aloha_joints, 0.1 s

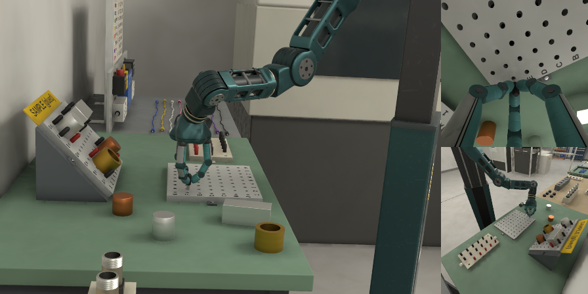R joints -61 30 58 -40 -91 -87, 367 367 56, 0 0 -100, -85 53 0, 6, tips 0 -10 152, 11 6 151, -10 6 151. Torso joints 811. Base. Camera -238 1686 499, 36 -90 -24, -92 -38 6
[-1.060, 0.530, 1.015, -0.697, -1.580, -1.518, 0.04, 0.000, -0.010, 0.152, 0.011, 0.006, 0.151, -0.010, 0.006, 0.151, 0.811, 0.000, 0.000, 0.000]

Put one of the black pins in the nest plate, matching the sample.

[-1.057, 0.532, 1.000, -0.697, -1.568, -1.512, 0.00, 0.000, 0.003, 0.145, -0.005, -0.004, 0.141, 0.004, -0.003, 0.142, 0.811, 0.000, 0.000, 0.000]
